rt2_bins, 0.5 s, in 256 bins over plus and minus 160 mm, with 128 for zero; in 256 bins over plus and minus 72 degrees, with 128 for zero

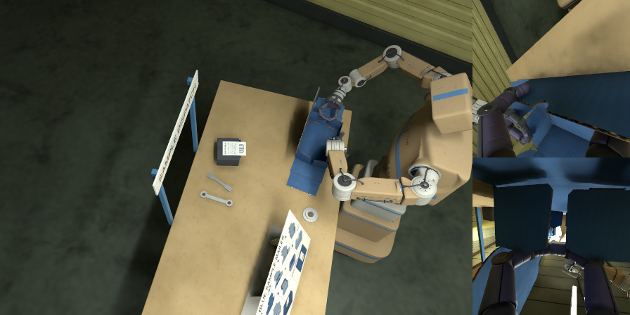R 456 -90 876, 16 96 -21, -99 16 -3, 0, tips 0 -7 129, 0 3 129. L 363 -13 834, -8 -62 -78, 32 72 -61, 60, tips 0 37 139, 0 -40 141. Base. Camera 556 1094 2525, 13 -43 -89, -92 -38 6

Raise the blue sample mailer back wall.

0 126 137 125 128 128 128 254 128 128 128 128 128 128 128 128 128 128 128 128 78 128 129 127 128 128 128 128 128 128
